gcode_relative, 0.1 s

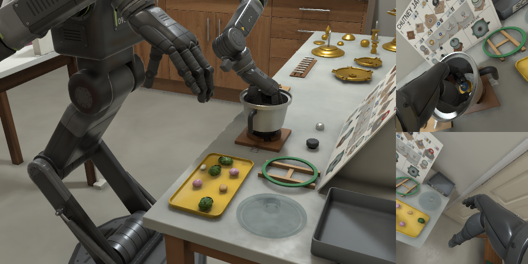R 424 -379 320, 0 0 -100, 100 0 0, 96, tips 15 -12 123, 21 106 124, 4 106 125, -13 107 122, -28 104 102. L 442 70 73, 0 0 -100, -99 -14 0, 28, tips 15 -25 124, 24 -68 126, 6 -68 126, -10 -41 66, -21 -39 59. Base. Camera 766 -984 584, -40 80 -46, 90 44 -3

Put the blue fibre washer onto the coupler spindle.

T2 G91 G1 X1.8 Y-0.8 Z-0.5 A0.0 B0.0 C0.0 S27.8
